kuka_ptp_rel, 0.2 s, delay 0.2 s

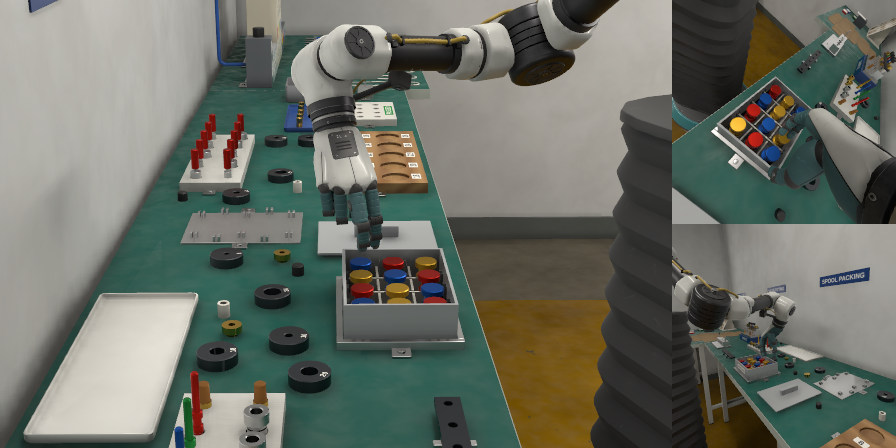R joints 0 51 101 81 -91 -66, 333 -393 99, -14 -11 -98, 19 97 -14, 53, tips 15 15 124, 24 82 126, 6 85 125, -10 40 66, -21 39 60. Torso joints 434. Base. Camera 828 706 551, -36 -87 -35, -92 39 0

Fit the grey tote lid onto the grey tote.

PTP_REL {A1 -0.40, A2 0.75, A3 0.40, A4 -1.36, A5 -1.37, A6 8.36}
GRIP(35.6)
SET_thumb({thumb_x 0.0, thumb_y -0.3, thumb_z 0.1})
SET_index({index_x 0.0, index_y 0.0, index_z 0.1})
SET_middle({middle_x 0.0, middle_y -0.3, middle_z 0.0})
